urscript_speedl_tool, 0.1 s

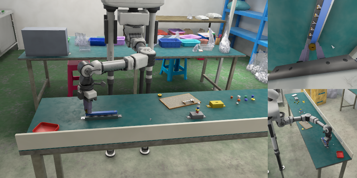R -213 597 948, -1 100 -1, 63 0 -77, 23. Base. Camera 1502, 2 44 90, 100 -4 0

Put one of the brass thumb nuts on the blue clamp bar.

speedl(in_tool([0.000, 0.000, 0.000, 0.00, 0.00, 0.00]), a=5)
rq_move(176)
set_base([0.000, 0.000, 0.00])
